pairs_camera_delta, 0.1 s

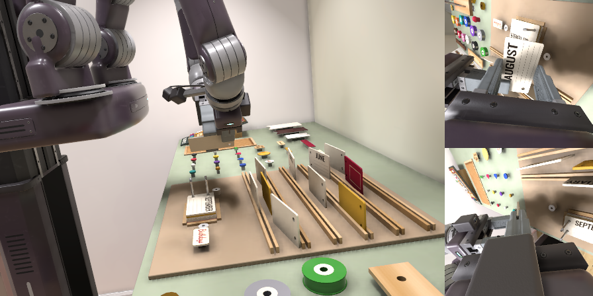R 11 -29 748, 5 51 86, 13 85 -52, 2. L -26 -21 771, 13 84 -52, 4 52 85, 55. Base. Camera 292, -12 -96 -23

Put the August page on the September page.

R: position x=+0 y=+0 z=+0 rotation rx=-0.3 ry=+0.1 rz=-0.3 grip=+12 | L: position x=+0 y=+0 z=+0 rotation rx=-0.1 ry=+0.1 rz=-0.1 grip=-4 | base forward=+0 left=+0 turn_left=+0.0
